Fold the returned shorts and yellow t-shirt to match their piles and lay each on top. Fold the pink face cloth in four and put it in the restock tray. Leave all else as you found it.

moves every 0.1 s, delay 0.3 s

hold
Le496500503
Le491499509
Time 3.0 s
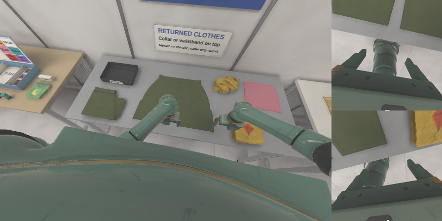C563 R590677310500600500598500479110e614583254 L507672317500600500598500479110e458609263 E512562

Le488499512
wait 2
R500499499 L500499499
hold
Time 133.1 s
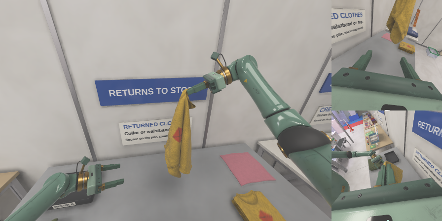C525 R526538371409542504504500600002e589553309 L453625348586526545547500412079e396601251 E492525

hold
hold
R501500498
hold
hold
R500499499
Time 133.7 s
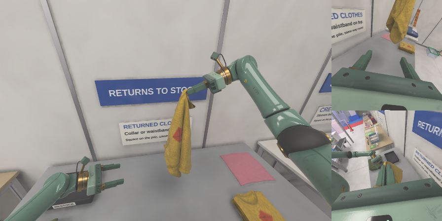C525 R526538371409542504504500600002e589553309 L453625348586526545547500412079e396601251 E492525

hold
hold
hold
hold
hold
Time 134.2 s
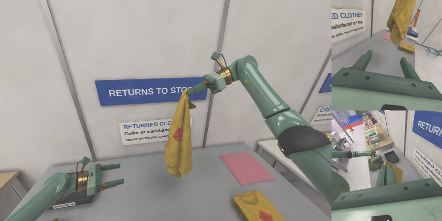C525 R526538370409542504504500600002e589553309 L453625348586526545547500412079e396601251 E492525

R500501496501498499500 L503501498501502500480
R501502493502497498500 L505502496500503500500
R502503490503496497500 L508502494500505499500
R502504487504496496500 L509503492500506499500
R502505485505495495500 L510504492500507499500
R502505485505494494500 L511504491500507499500
R501505485505494495500 L511503491501507499500
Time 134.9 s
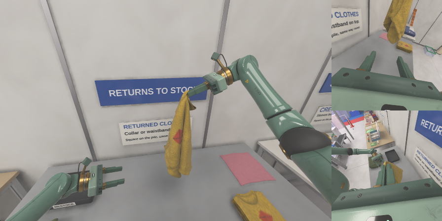C525 R527539367411545502500496600002e590554308 L455626346588525540542500409059e397602252 E492525

R502505485505495495500 L510504491500507499500
R502505485505495495500 L511504492500507499500
R502505485505494494500 L511504491500507499500
R502505486505494495500 L511504491500507499500
R502504486505494495500 L510504491500507499500
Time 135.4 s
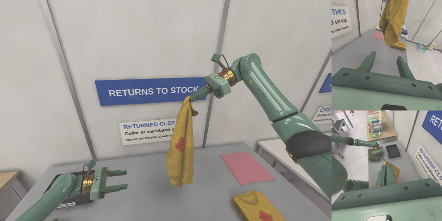C525 R528542359416554499490487599002e595556306 L461628342593523528529499404059e401603255 E492525

R502505485505495495500 L511503492500507499500
R502504485505495495500 L510503492501507499500
R502505486505495495500 L510504491501507499500
R502505486505494494500 L511504491500507499500
R502505485505494494500 L511504491500507499500
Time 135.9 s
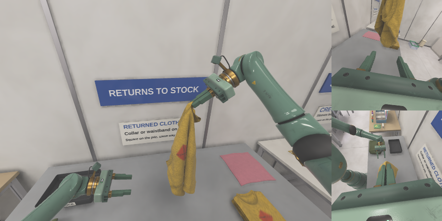C525 R528545353421562497480480596002e597556305 L466630338596521517518499402059e404604257 E492525

R502504485505495495500 L510504491500507499500
R503505486505495495500 L510504491500507500500
R503505486505494495500 L510503492500508500500
R502505486505494495500 L511504492500508499500
R502505486505495495500 L510504492500507499500e514504505
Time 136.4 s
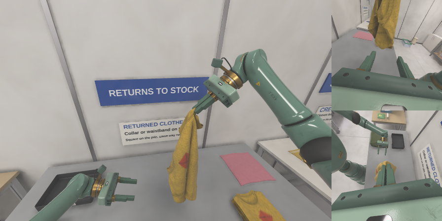C525 R529548345428569496469473591002e600556303 L472632333598520505505500400059e408604260 E492525

R502504486505495495500 L510503491500506499500e514505504
R502504486504495495500 L509503491500506499500e512503504
R502503489503496496500 L507503493500506499500e511501505
R501502493503497497500 L506502495501504500500e509503504
R500501496 L503501498501502500500
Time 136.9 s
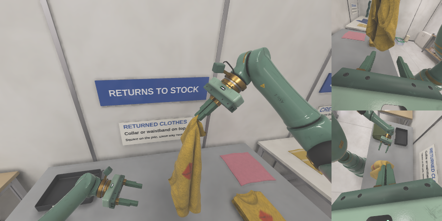C525 R530551339435576497458468585002e603557302 L477635329598518493492500400059e413605263 E492525

R500500498 L501500499500501500500
L500500499
hold
hold
E498510
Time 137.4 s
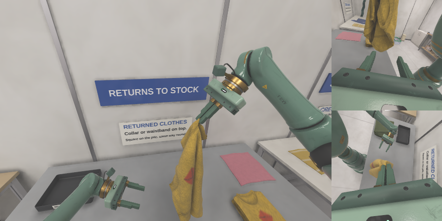C525 R531552336438579497454467583002e604556301 L479635328598518487487500401059e417606265 E492525

E493532
E487557
E484568
E486557
hold
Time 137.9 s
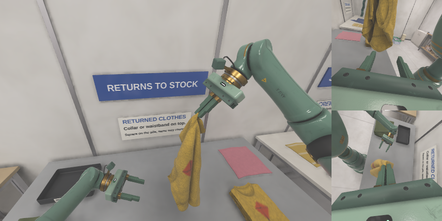C529 R529550337438579496453467582002e603555303 L478634328598518489489500401059e417604264 E491529

hold
hold
hold
hold
hold
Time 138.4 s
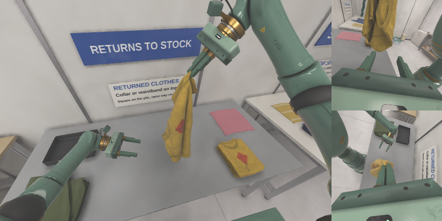C542 R523544340439579493449467579002e599549310 L472628328598518494494500400059e415599261 E488542

hold
hold
hold
hold
hold
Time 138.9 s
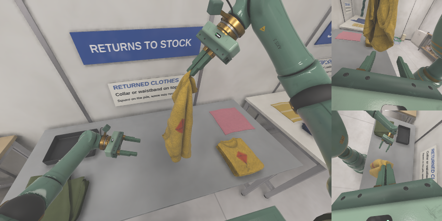C542 R523544340439579493449467579002e599549310 L472628328598518494494500400059e415599261 E488542

hold
L504499499500501499500
L509499499500502499500
L515500499500503498500
L519500499500504498500
L521500498500505498500e520502509
L521500497499505497500
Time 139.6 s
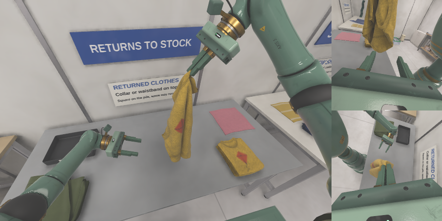C542 R523544340439579493449467579002e599549310 L474628328598517493493500400059e416599262 E488542

L521500496499505497500
L521500497500505498500
L520500497500504498500e520499508
L520500497499504498500e521499507
L521501495e516501503
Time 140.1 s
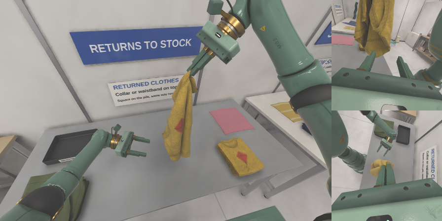C542 R523544340439579493449467579002e599549310 L484628327598512484484500401059e425599266 E488542

L521501496500501499500e511503499
L520502495e509505496
L518501496
L516500496
L512501497
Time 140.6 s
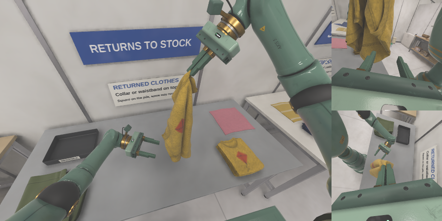C542 R523544340439579493449467579002e599549310 L495629325597509479479500402059e434599269 E488542

L506501498
hold
hold
hold
L500499499
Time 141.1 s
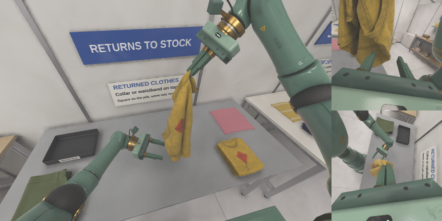C542 R523544340439579493449467579002e599549310 L502630323597508479479500402059e437600267 E488542

L501499499
L504500498
L508500497
L511501495
L513501495
L513501495
L512500495
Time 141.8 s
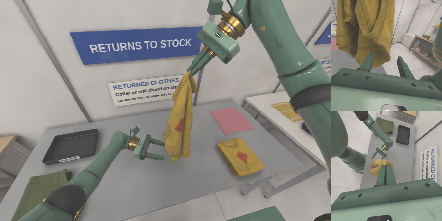C542 R523544340439579493449467579002e599549310 L504630323597508479479500402059e438601267 E488542

L511500496
L509500496
L506500498501500500500
hold
hold
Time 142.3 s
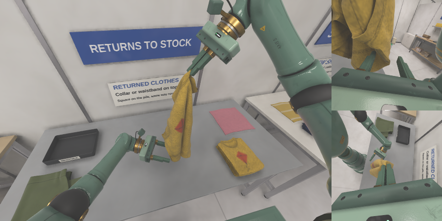C542 R523544340439579493449467579002e599549310 L511630320597508479479500402059e441603264 E488542

hold
hold
L499500499500500500460
L500500499500500500460
L500500499500500500460
L500499500500500500476
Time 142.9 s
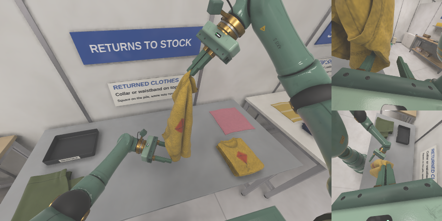C542 R523544340439579493449467579002e599549310 L512630320597509479479500402059e441603264 E488542

hold
hold
hold
hold
hold
hold
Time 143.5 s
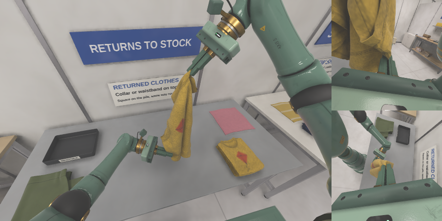C542 R523544340439579493449467579002e599549310 L512630320597509479479500402002e441603264 E488542

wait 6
L499499499
R502500500 L495497500501499501500
R504501502499501501500 L490494501501498503500
R506502503499503501500 L484490502502497504500
R507503504499503502500 L480488502503496504500
R508504505499503502500 L478486502504495504500
R508504506499503502500 L478484503504495504500
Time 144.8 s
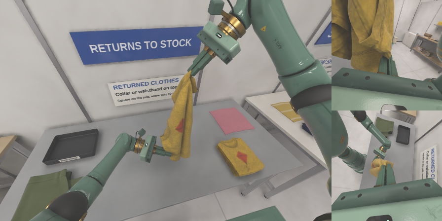C542 R524544340438578493449467580002e599549309 L510629320597511480480501402002e438604263 E488542

R508505506498504502500 L479484503503495504500
R508506506498504502500 L479484504503495505500
R508507506499503502500 L479484505504495505500
R507507505499503502500 L479484505504496505500
R506508505499503502500 L480483505504496505500
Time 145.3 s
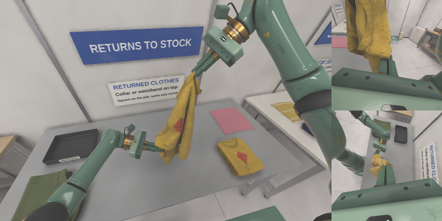C542 R528547343435576495455468584002e602552307 L499622322597520490488506401002e427606257 E488542

R506508506499504502500e501511497 L480483506503495505500
R505508506499504502500e501510497 L481483506503495504500
R505508506498503502500 L482483506504495504500
R505509506499503502500 L483482507504495505500
R505510506499504502500 L483482507504495505500
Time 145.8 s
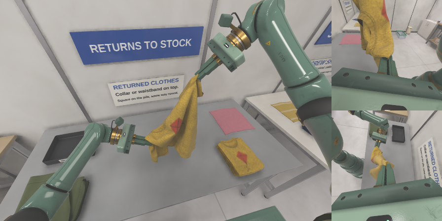C542 R532551346432573497462468587002e605556305 L488613325595530500496511401002e417604255 E488542

R504510506500503502500 L483482507504495506500
R503510506500502503500 L483481507503495507500
R503510506501502503500 L484481508503495508500
R503512507502502503500 L484481508503495508500
R503513507502501503500 L484481508504495508500
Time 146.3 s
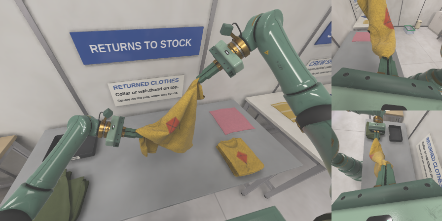C542 R534556350429571500468469589002e606561303 L479605328592538511504518402002e409600254 E488542

R503514507501501503500 L485480508504495508500
R503514507501502502500 L485481509503495508500
R503514507502502502500 L485480510503495508500
R502515507502502503500 L485479510504495508500
R502517506501502503500 L486479509504495508500
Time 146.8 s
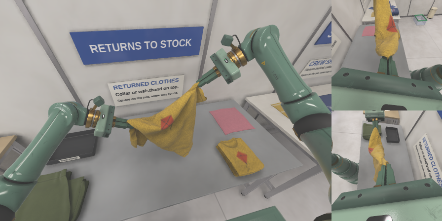C542 R536563354426567503472465589002e606567300 L470595333584550521510525404002e401593257 E488542

R502517507501502502500 L486479510503495508500
R501517507502501502500e494515496 L486478511503495508500
R501518508502501503500 L486477511504494508500
R501519507501502503500 L487478511504495508500
R501519507501502502500 L488478511503495508500
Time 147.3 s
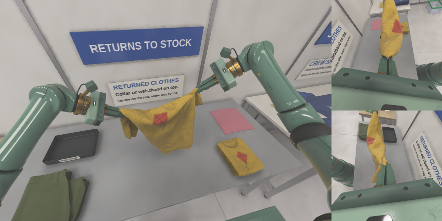C542 R537571357423563507476462589002e606573298 L463584338573560532514532406002e396584261 E488542

R501518507502502502500 L489478510503495508500
R500515506501501502500 L491482508503496506500
R500510504501501502500 L493486506502497505500
R500506501 L496492504
hold
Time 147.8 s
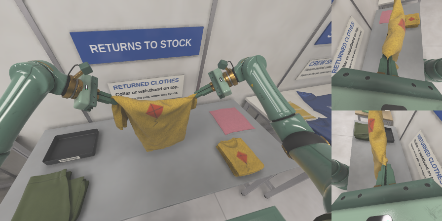C542 R538581362420560510480459589002e603580295 L456573344560568542518540410002e393574267 E488542

hold
hold
L500500499
R500499500
L500500499
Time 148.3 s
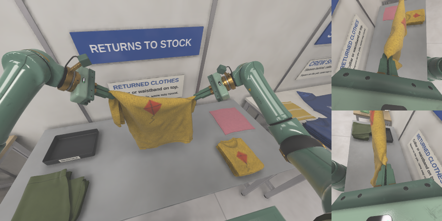C542 R538584363420558511482458589002e602583294 L454569346556570544518542411002e393571268 E488542

L500500499
hold
hold
hold
hold
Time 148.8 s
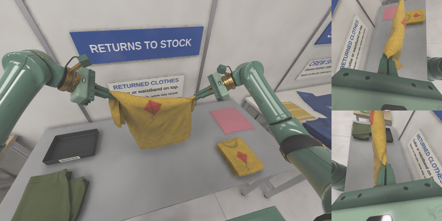C542 R538584363420558511482458589002e602582294 L454569346556570544518542411002e393571268 E488542

hold
hold
hold
hold
hold
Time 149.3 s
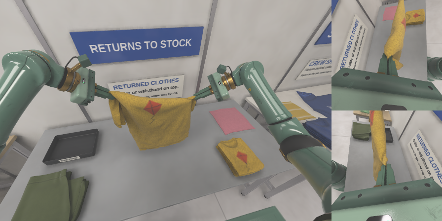C542 R538584363420558511482458589002e602582294 L454569346556570544518542411002e393571268 E488542

R495502497499500501500 L499498498500501500500
R490505495498499502500 L498496496
R485509493496499503500 L497493494499502500500
R482511491496499503500 L497491492498504500500
R480513490495499503500 L496491491498504501500
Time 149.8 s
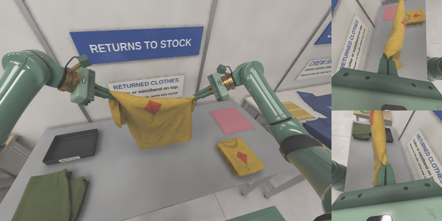C542 R537584363419558511482458589002e602583294 L454569346556570544518542411002e393571268 E488542

R480513490495499504500 L496491491498504501500
R480514490495499504500 L496490491497504500500
R479514490495499504500 L496490492497504500500
R479513490495499504500e486513497 L496491492498504500500
R479513490495499504500e485513496 L497490491498504501500
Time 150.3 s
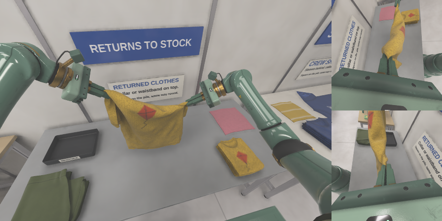C542 R527591358415553504482465592002e597589293 L452565341558572538511539409002e390566268 E488542

R479513490495499504500 L496490491498504501500
R480513490495498503500 L496490491498505500500
R480514490495498503500 L496491491498505500500
R479513490495499504500 L496491492497504500500
R479513490495499504500 L496491492497504501500
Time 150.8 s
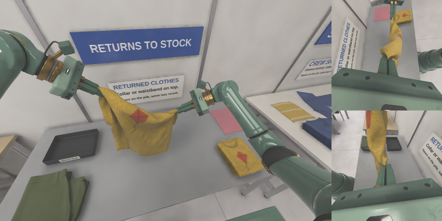C542 R516598354412548498482471594002e591594291 L451560338560574532505536407002e389562268 E488542

R480513490495499504500 L497490491498504501500
R480513490495499504500 L496490491498504500500
R480513490495499503500 L496491491498504500500
R480512490496499503500 L496491492498504500500
R481512490496499503500 L497491492498504501500
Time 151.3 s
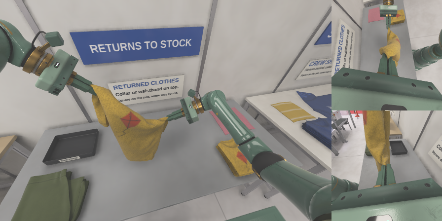C542 R506605349409541491481479596002e584599289 L448556333561575524498532405002e387557268 E488542

R485510492496499503500 L497492493498504501500
R489507495497499502500 L498494495498503500500
R494504497 L499497497
hold
hold
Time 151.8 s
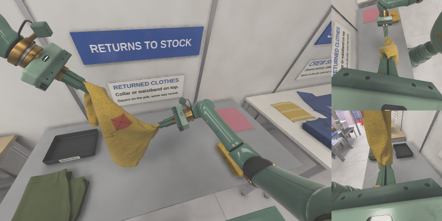C542 R496612344407535486480485597002e577603287 L446551329562576517491529405002e386553268 E488542

hold
hold
hold
L501499500
hold
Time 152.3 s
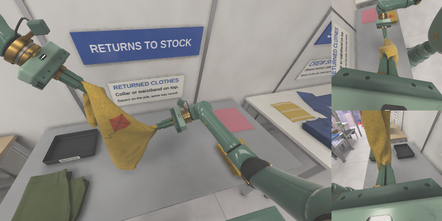C542 R494613344407534486480486597002e576603287 L446551329563576516490528404002e385552268 E488542

hold
L500499499
hold
hold
R502500500500500501540
